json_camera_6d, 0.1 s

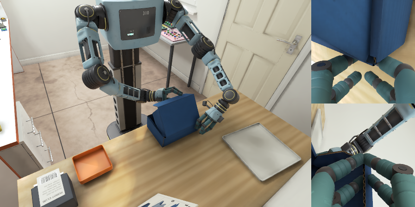R 130 -42 929, 96 -1 -28, -13 -90 -41, 0, tips 19 -4 130, 19 5 130, -19 12 132, -19 -1 129. L 227 132 892, -61 75 26, 62 24 75, 3, tips 19 10 131, 19 -9 131, -19 -10 131, -19 10 131. Base. Camera 1513, 5 -75 -66
{"right": {"position": [0.130, -0.042, 0.929], "rotation": [0.246, -0.432, 0.868, -0.131, -0.902, -0.412], "gripper": 0.000, "thumb": [0.019, -0.004, 0.130], "index": [0.019, 0.005, 0.130], "middle": [-0.019, 0.012, 0.132], "ring": [-0.019, -0.001, 0.129]}, "left": {"position": [0.227, 0.132, 0.892], "rotation": [-0.500, -0.614, 0.611, 0.617, 0.242, 0.749], "gripper": 0.003, "thumb": [0.019, 0.010, 0.131], "index": [0.019, -0.009, 0.131], "middle": [-0.019, -0.010, 0.131], "ring": [-0.019, 0.010, 0.131]}, "base": [0.000, 0.000, 0.000]}

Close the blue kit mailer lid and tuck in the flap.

{"right": {"position": [0.134, -0.029, 0.930], "rotation": [0.248, -0.406, 0.880, -0.141, -0.913, -0.382], "gripper": 0.000, "thumb": [0.019, 0.019, 0.115], "index": [0.019, -0.029, 0.104], "middle": [-0.019, -0.029, 0.102], "ring": [-0.019, 0.029, 0.105]}, "left": {"position": [0.227, 0.132, 0.893], "rotation": [-0.497, -0.614, 0.613, 0.618, 0.245, 0.747], "gripper": 0.004, "thumb": [0.019, 0.010, 0.131], "index": [0.019, -0.010, 0.131], "middle": [-0.019, -0.010, 0.131], "ring": [-0.019, 0.010, 0.131]}, "base": [0.000, 0.000, 0.000]}
